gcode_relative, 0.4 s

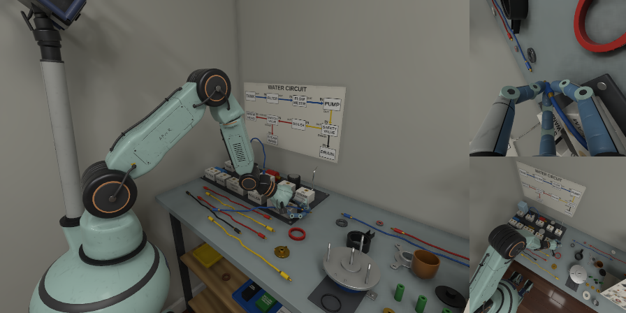R 554 -212 44, 60 -55 -58, 6 75 -66, 7, tips 0 -12 146, 11 7 147, -9 5 146. Base. Camera -147 -632 590, 61 70 -38, 74 -67 -5

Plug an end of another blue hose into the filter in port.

G91 G1 X0.0 Y0.0 Z6.9 A0.0 B0.0 C0.0 S0.0
